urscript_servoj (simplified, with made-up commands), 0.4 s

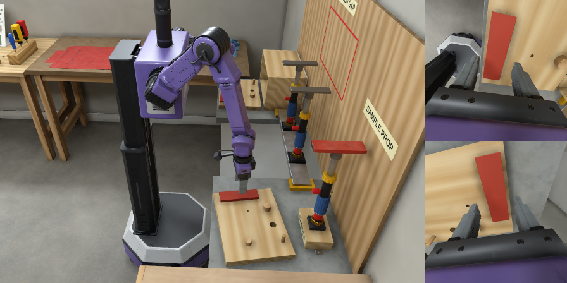R joints 146 17 -17 128 -9 -17 -16, 363 -365 891, 1 0 -100, -17 99 0, 61. L joints 120 119 46 136 -78 -107 -35, 293 406 895, 0 -1 -100, 100 -2 0, 59. Torso joints 787. Base. Camera 283 -1321 1808, -2 80 -60, 100 4 1
right: servoj([2.5503, 0.2909, -0.3001, 2.2336, -0.1587, -0.2918, -0.2812])
right: rq_move(89)
left: servoj([2.0924, 2.0819, 0.8032, 2.3719, -1.3567, -1.8702, -0.6043])
left: rq_move(94)
set_torso([0.787])
set_base([0.000, 0.000, 0.0000])

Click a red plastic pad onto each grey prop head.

right: servoj([2.4786, 0.3065, -0.2902, 2.2128, -0.1758, -0.2333, -0.2964])
left: servoj([2.1205, 2.0902, 0.7191, 2.3394, -1.4356, -1.8155, -0.6429])
set_base([0.000, 0.000, -0.0001])
